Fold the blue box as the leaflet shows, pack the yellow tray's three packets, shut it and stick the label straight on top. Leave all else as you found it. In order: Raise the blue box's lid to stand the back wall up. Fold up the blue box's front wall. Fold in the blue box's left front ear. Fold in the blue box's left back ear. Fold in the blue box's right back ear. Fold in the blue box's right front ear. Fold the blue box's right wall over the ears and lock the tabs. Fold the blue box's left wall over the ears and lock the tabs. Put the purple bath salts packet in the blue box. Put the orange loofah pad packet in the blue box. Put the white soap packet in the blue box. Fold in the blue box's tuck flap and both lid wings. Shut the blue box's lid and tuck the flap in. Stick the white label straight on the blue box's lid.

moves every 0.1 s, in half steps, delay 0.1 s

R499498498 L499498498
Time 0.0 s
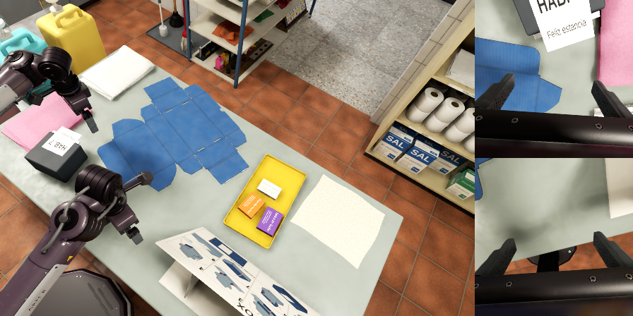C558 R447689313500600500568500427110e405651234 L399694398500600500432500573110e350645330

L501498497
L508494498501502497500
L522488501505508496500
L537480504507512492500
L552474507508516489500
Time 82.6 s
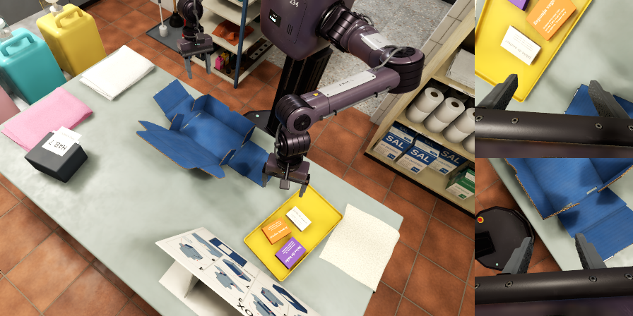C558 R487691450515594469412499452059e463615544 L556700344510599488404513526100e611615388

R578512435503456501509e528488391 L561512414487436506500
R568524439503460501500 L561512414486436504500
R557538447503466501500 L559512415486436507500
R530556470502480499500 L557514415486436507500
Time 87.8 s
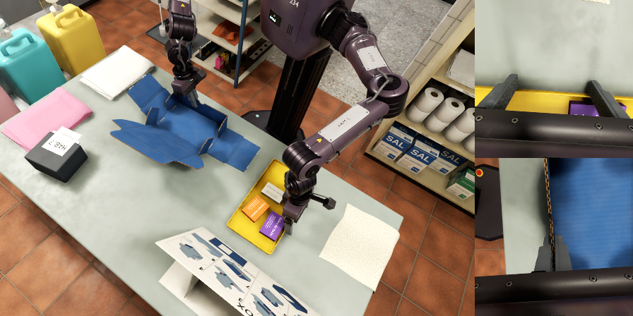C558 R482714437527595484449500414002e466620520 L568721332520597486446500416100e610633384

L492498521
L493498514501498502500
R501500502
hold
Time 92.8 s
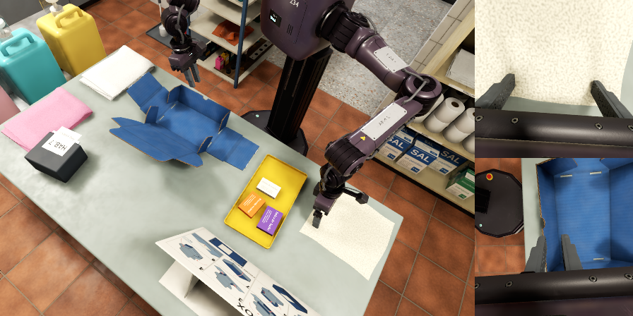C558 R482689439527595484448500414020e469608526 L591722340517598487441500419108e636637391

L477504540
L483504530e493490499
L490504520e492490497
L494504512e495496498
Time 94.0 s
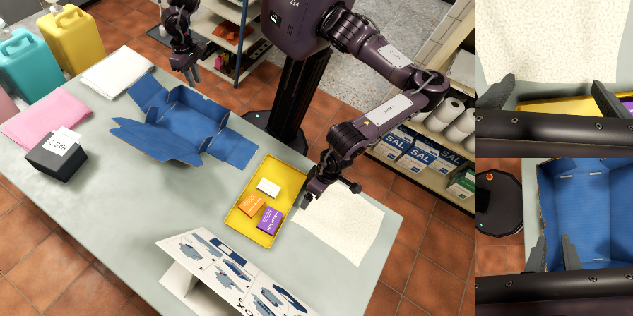C558 R482689439526595484448500414020e469608526 L581715351501600498428500430108e640634393

L428466554501598502500
L430468553500598500500
L433468554499598498500
L433470554500598500500e449456491
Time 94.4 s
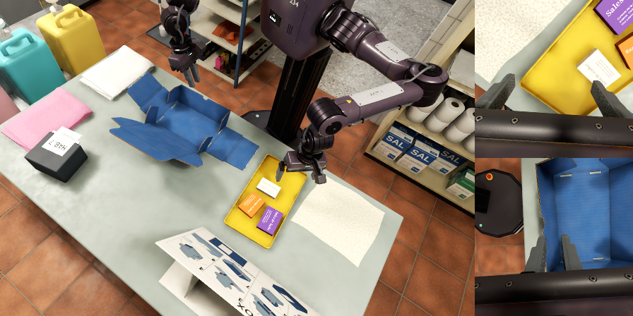C558 R482689439527595484448500414020e469608526 L565707362500600500400500498108e634628391

L432470552498598501500e444454493
L429472551498600501500e440456495
L428474554500600500500e435458498
L430474553500598500500e432460501
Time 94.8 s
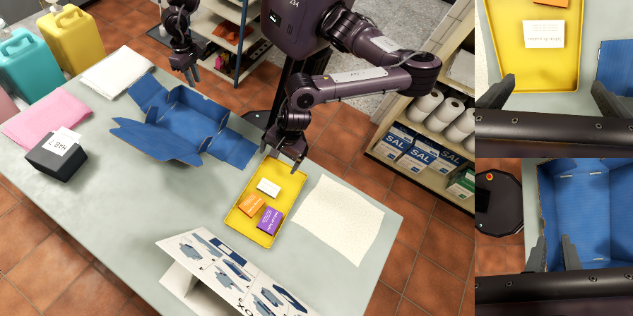C558 R482689439526595484448500414020e469608526 L550701373499600499427500568108e623618390

L429474551500598500500e429462505
L429472551498598501500e429462509
L430472553498598501500e429464514
L428472554498600501500e427466519
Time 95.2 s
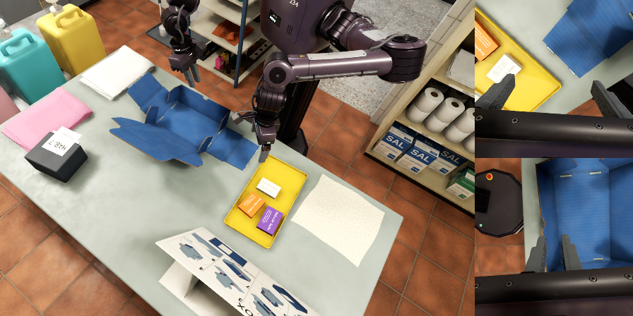C558 R482689439526595484448500414020e469608526 L534696384499600499493501600108e608609391

L427474552500600500500e425466524
L429474551500598500500
L431474550498596501500
L454480537498568501500
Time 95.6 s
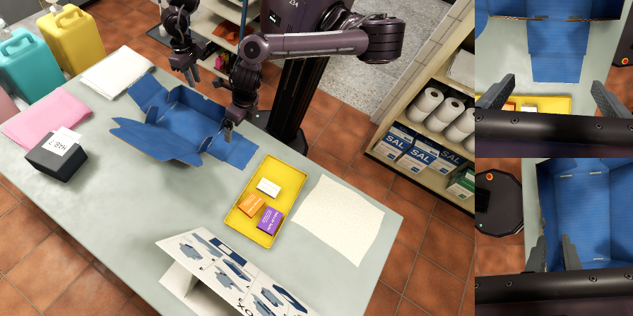C558 R482689439527595484448500414020e469608526 L518690395499600499564502577108e593601396

L482490517498528501500
L499498503500506500500
hold
hold
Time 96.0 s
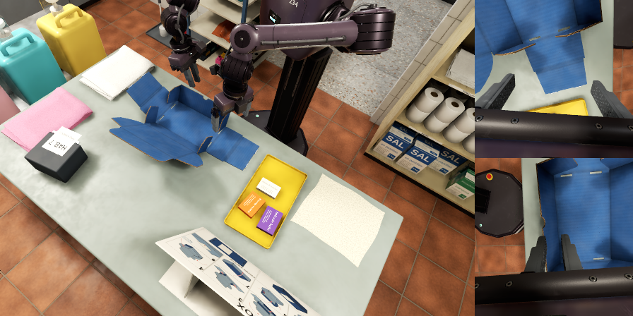C558 R482689440527595484448500414020e469608526 L513688399499600499580502560108e587599399

hold
hold
B501498502
B504491512
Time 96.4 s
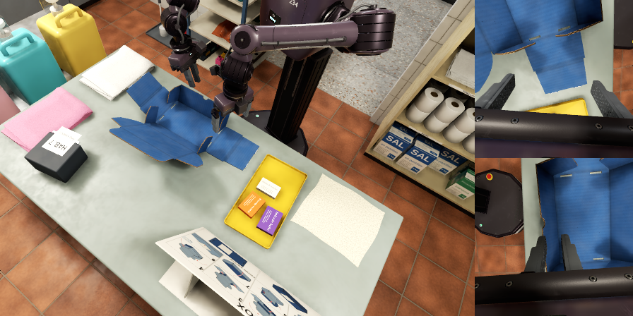C558 R482689439527595484448500414020e469608526 L513689398498600499579502561108e587599399

B509478527
B515465543
B520456555
B523450563
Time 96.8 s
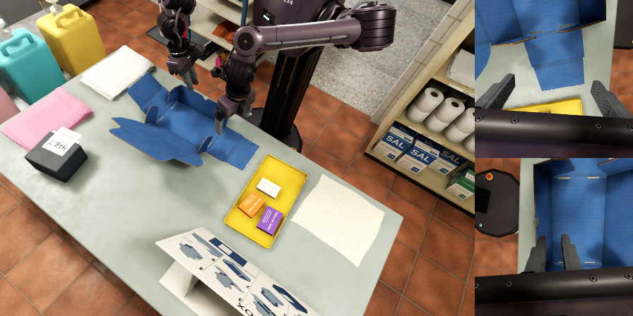C558 R480689435528595487457500410020e460608522 L515689397498600499573502568108e587599404

B523448566
B522450564
B520456557
B516465545
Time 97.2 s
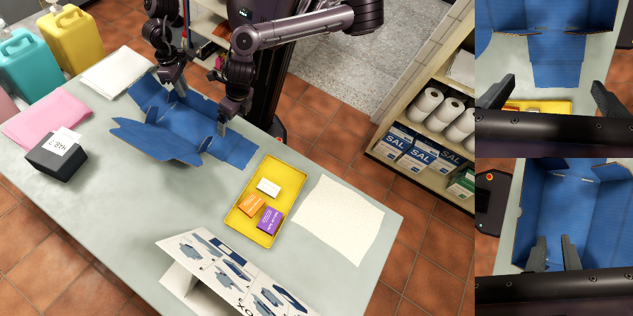C558 R474689427530595493476500403020e439608508 L515689397499600498558502581108e587599418

B511476530
B505489514
hold
hold
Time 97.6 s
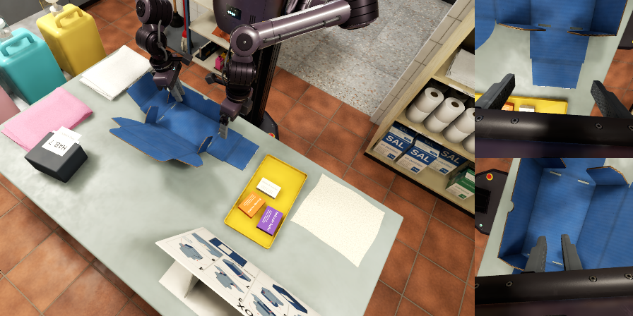C558 R471689423531595495483500401020e429608499 L516689396499600498551502586108e586599424

hold
hold
hold
hold
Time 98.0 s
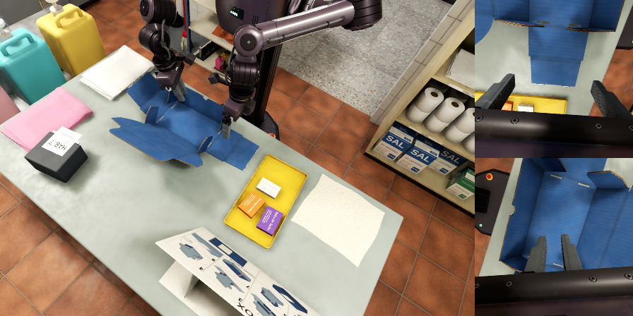C558 R473689423530595495483500401020e429608499 L517689396499600498552502586108e586599424

hold
hold
hold
R506534495499524498493 L464518517500500500497
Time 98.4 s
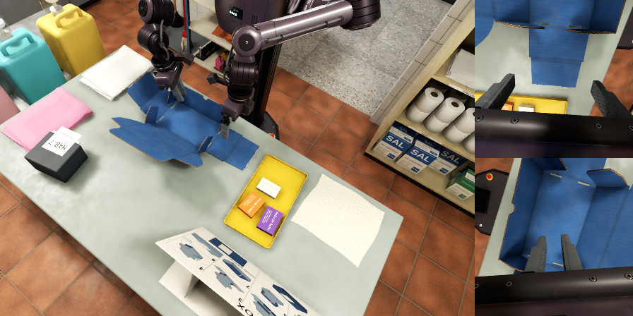C558 R473689423530595495483500401020e429608499 L517689396499600498552502586108e585599424

R509568487497550495488 L427536532500500500495
R507582486497558493500 L421546535
R507578486496558495480 L437542530
R512578488496556495500e488554493 L467524520
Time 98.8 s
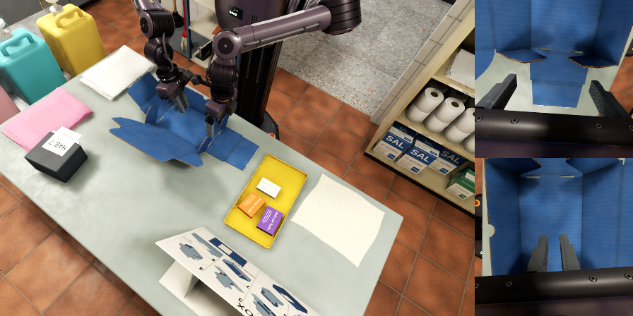C558 R474704420530594483450500413009e424618499 L503697402500600499552501586103e574602422

R515574489496552495500e493550490
R512562492496536497500e498544487
R505548497497516499500e503532488
R500542500500504500500
